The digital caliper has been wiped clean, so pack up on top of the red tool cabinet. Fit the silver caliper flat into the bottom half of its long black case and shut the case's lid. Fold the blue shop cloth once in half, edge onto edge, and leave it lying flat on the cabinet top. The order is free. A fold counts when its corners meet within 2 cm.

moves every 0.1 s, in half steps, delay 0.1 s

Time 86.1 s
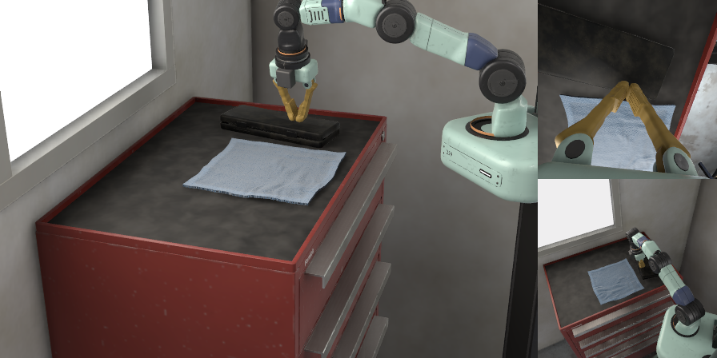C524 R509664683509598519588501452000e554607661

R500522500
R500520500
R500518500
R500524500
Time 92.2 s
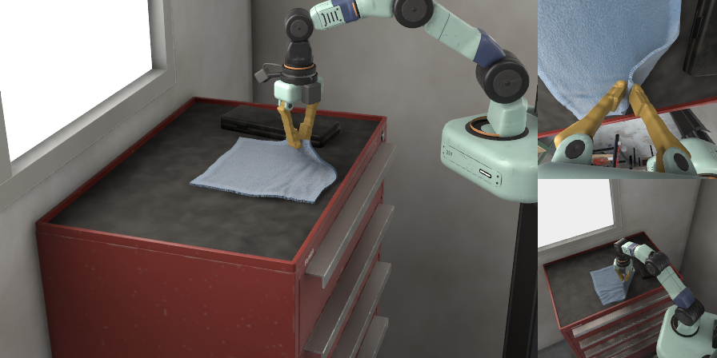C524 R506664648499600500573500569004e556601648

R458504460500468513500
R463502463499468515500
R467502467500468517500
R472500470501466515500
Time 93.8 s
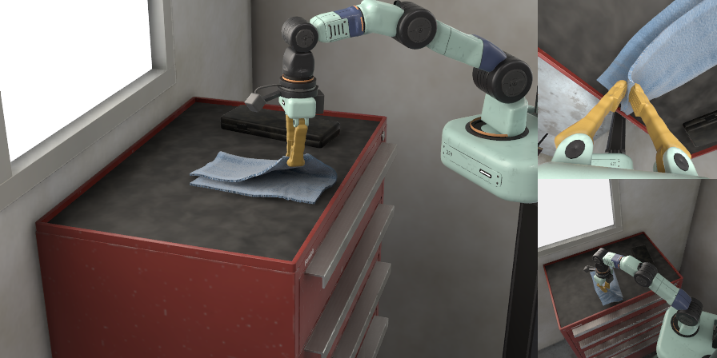C524 R507663620498600499474500597004e557602636

R518534496501480497500
R512532498500484500500
R510526498500488500500
R506516498500492500500
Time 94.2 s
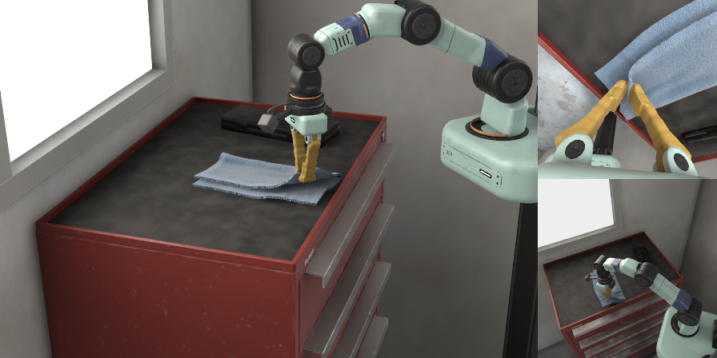C524 R511670620500600500461500592004e559600635

hold
hold
hold
R500492496
R501486491
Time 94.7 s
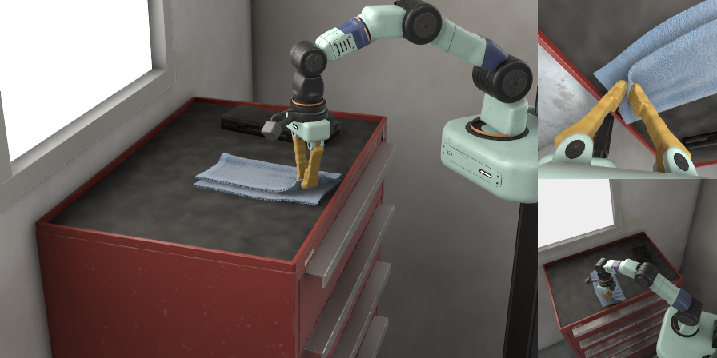C524 R511671619500600500459500591004e559600635

R503490486
R505498485
R505508492
R503512497
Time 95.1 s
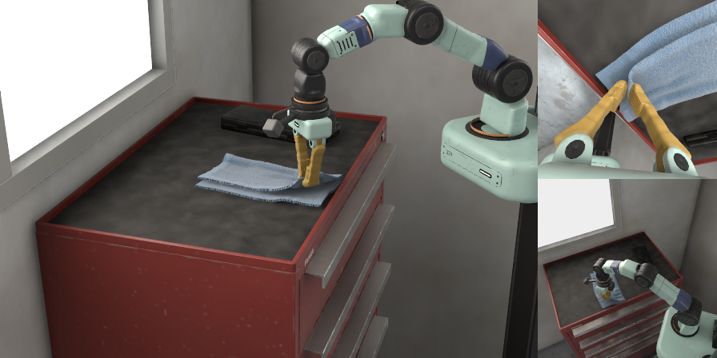C524 R512669617500600500459500591004e559600634

R502508499
hold
R500500500
hold
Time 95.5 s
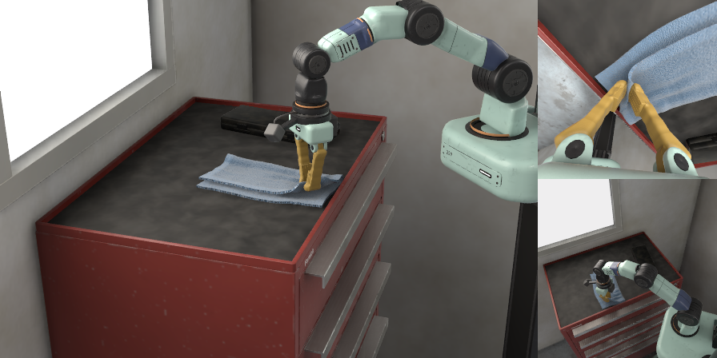C524 R512671616500600500459500591004e559600634

R500498500
R497486499
R495474498
R492464496
R489460493
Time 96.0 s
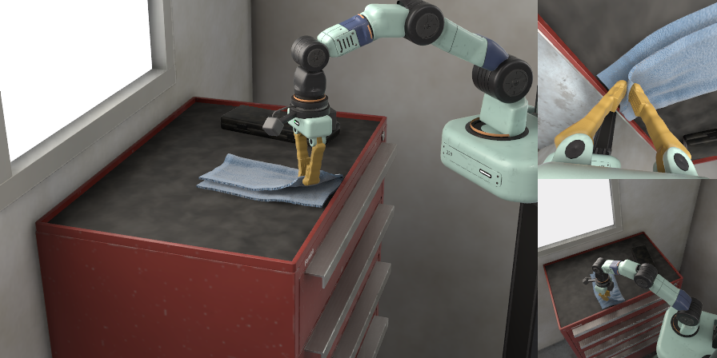C524 R511666616500600500459500591004e559600634

R486464486497500503500
R486472480496500508500
R485478478497500510500
R486482480496498508500
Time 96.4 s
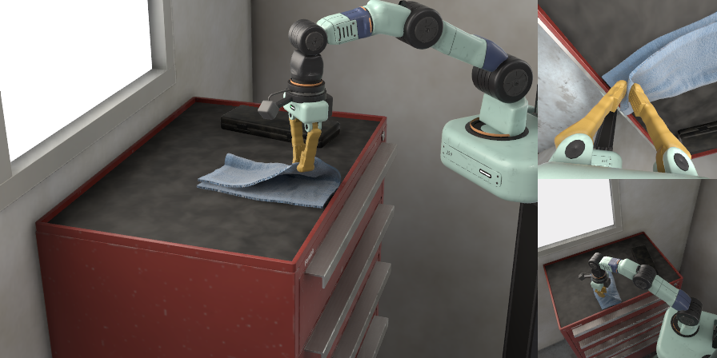C524 R509659612495600498460500592004e559602632

R491490488498498505500
hold
hold
hold
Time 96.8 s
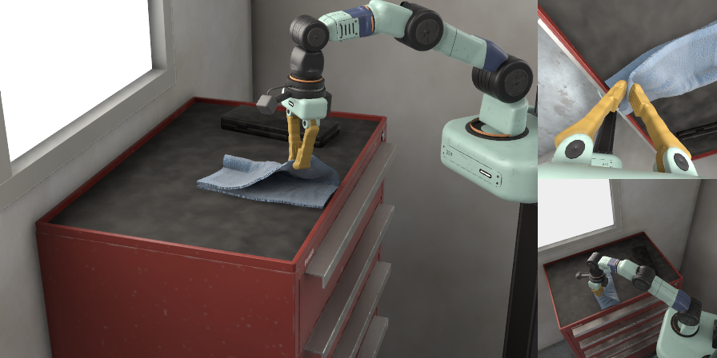C524 R507658611493600497459500591004e559602632

R500502500
R503510501501500497500
R508520504502500493500
R510526505504498492500
R510530505504498492500
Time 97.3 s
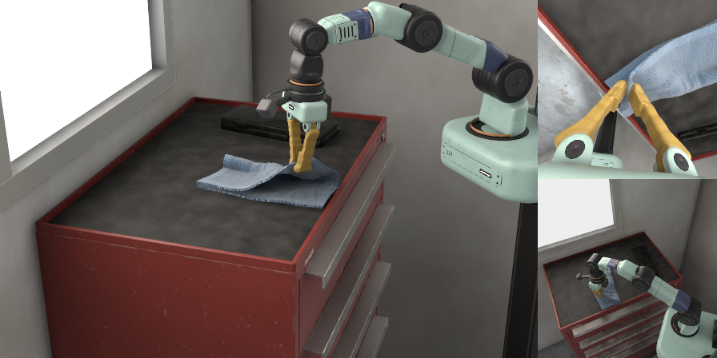C524 R508661611496600498459500591004e558604631

R510528505502500493500
R511526507500500496500
R509524507
R507522506
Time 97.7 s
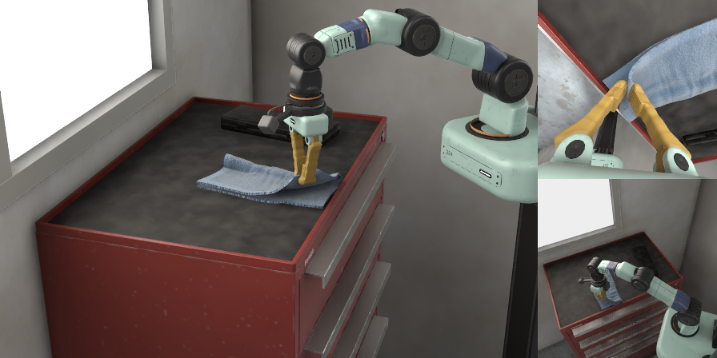C524 R510666612500600500459500591004e558604631

R506518504
R506514504
R503508503
R503504501
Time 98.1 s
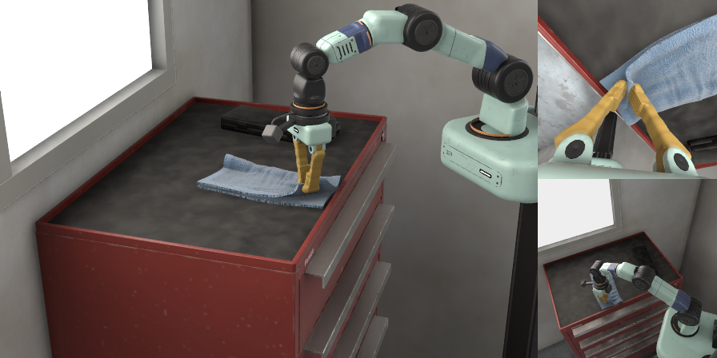C524 R512671613500600500459500591004e558602632

hold
R500500500
R500500500500500500526
hold
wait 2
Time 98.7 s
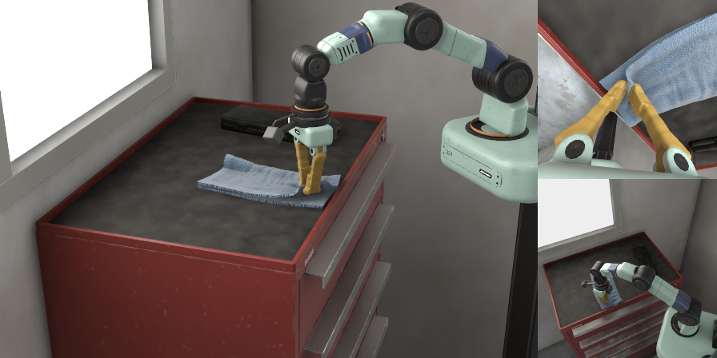C524 R512671613500600500459500591004e559602632

hold
hold
hold
R503498490492500496500
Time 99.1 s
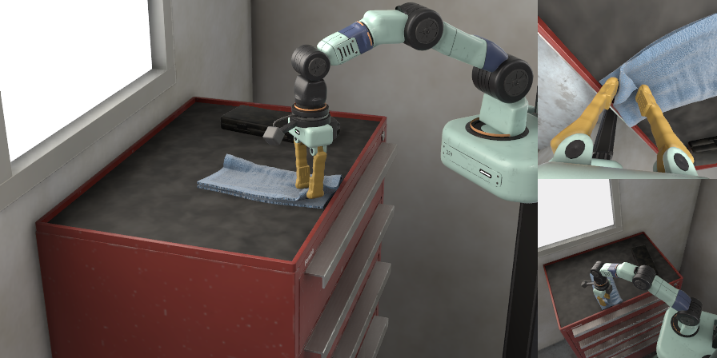C524 R512671613500600500459500591030e559602632

R509498479482500492500
R513498472474500488500
R515498467471500485500
R515498467472500487500
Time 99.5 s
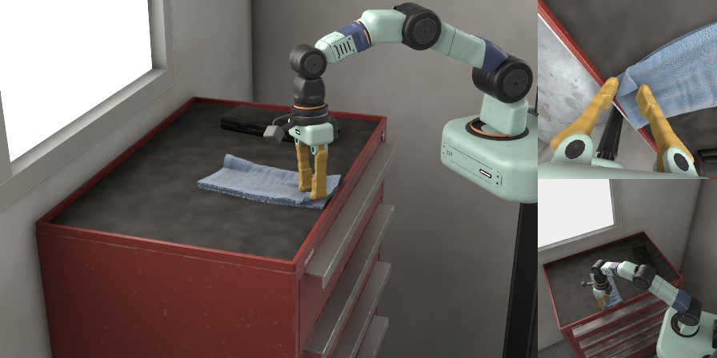C524 R514671609505599488459513591030e558602633

R514498467478500491500
R512498470483500494500
R513502476487500494500
R508508486492500496500
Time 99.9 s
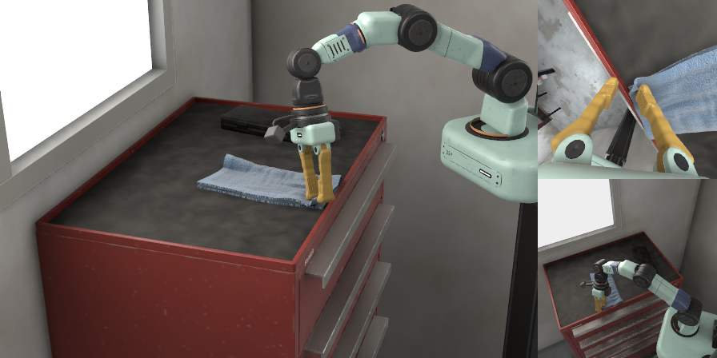C524 R517670602513595471461532586030e557603635

R502510495
hold
R500504500
hold
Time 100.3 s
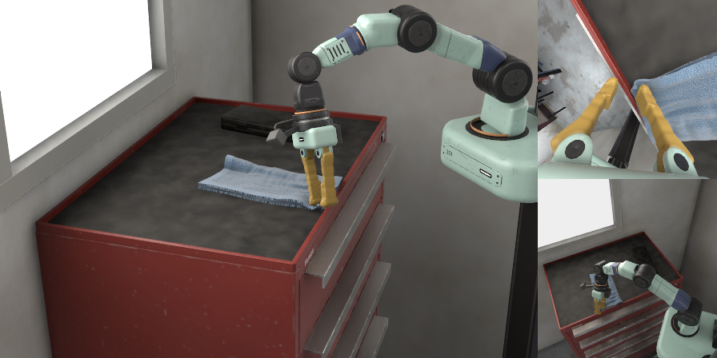C524 R518671601514594469461534586030e557604635

hold
R500490500
R500474500502500499540
R504458500508500504540
R511450500515500507540
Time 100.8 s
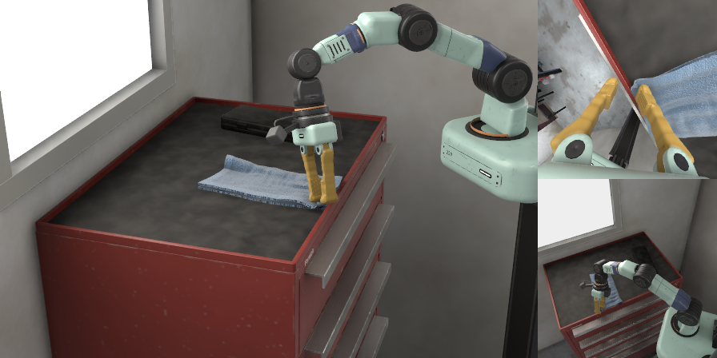C524 R518669601514594469462534586030e557603635

R519454499526500512540
R522460501535500515536
R520468501535500515500
R516476503528500513500
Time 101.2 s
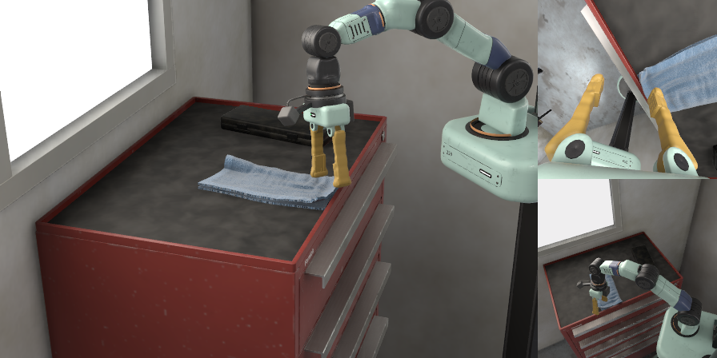C524 R522658601504599490459511591070e565595629

R510486503515500507500
R503496501
hold
hold
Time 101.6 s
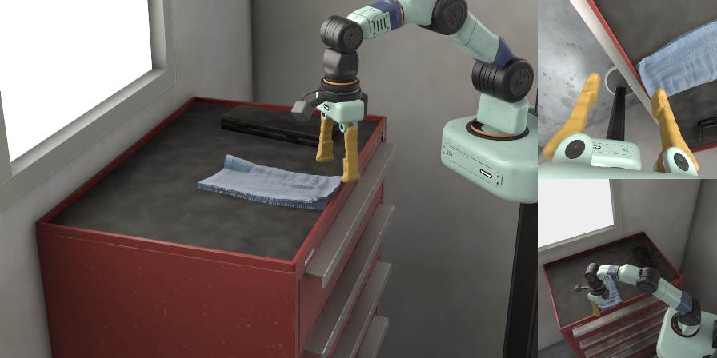C524 R523656601499600500459500591080e567594628

hold
hold
R489502510501500502460
R475504524500500504460
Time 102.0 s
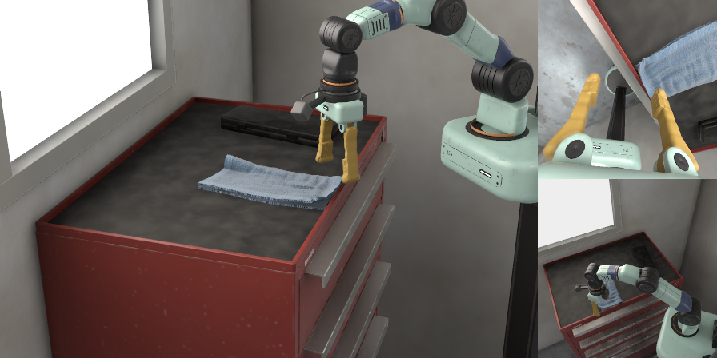C524 R523656602499600500459499591080e566595628

R458506541500500511460
R443506555499500515500
R435506560498500518500
R435508560498500518460
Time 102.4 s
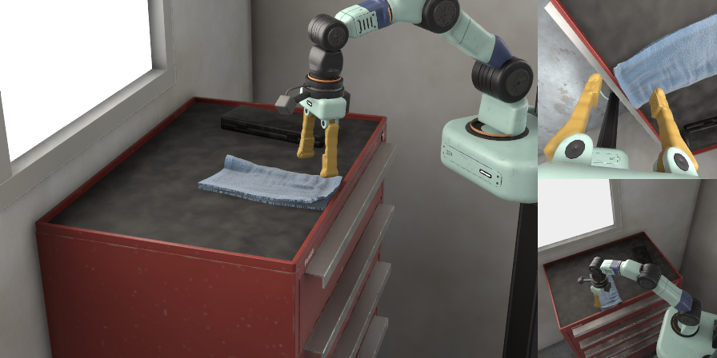C524 R512657612490599499459497591054e564595633

R435508560500500517460
R433506561501500519460
R433508561501500519500
R435508562500500517500
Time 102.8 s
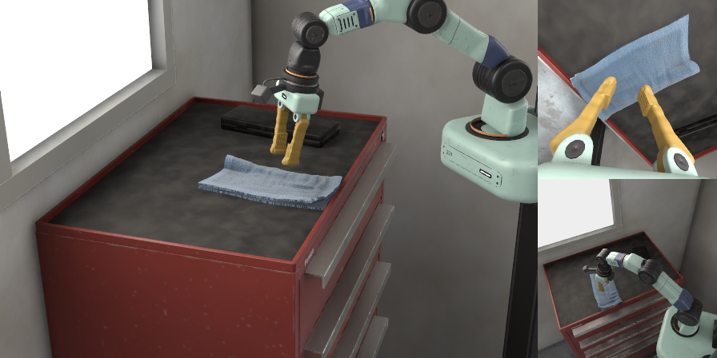C524 R498659625478598498460493591014e560597639

R435506562500500517500
R435506560501500519500
R439508554500500517500
R449512546501500515500
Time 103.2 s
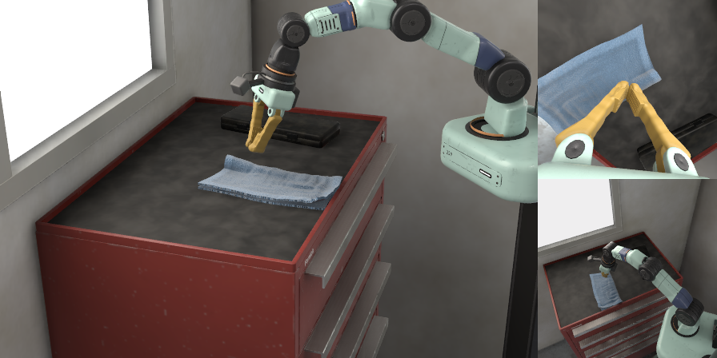C524 R485661638467594497461489591000e555603645

R464520530
R480526516
R491528510501502502500
R496526508
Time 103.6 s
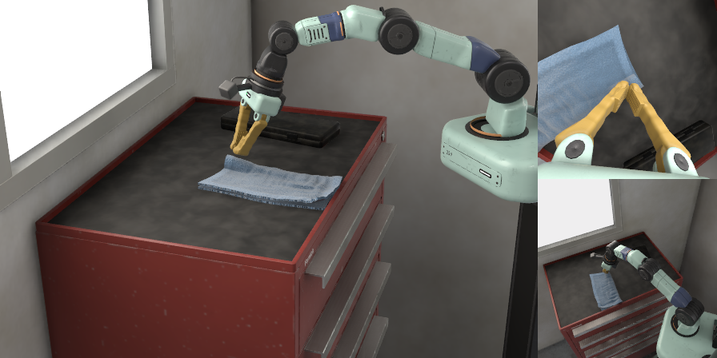C524 R479666643463593498462487591000e552608647

R499526509502500499500
R500524511501500497500
R497518510
R493514509501500502500
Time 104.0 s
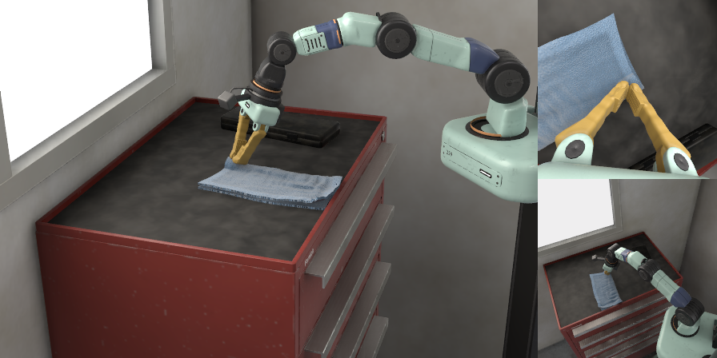C524 R479671645464593498462487591000e551610648

R486508509500500506500
R482502509502500510500
R481498507502500510500
R485498506501500508500
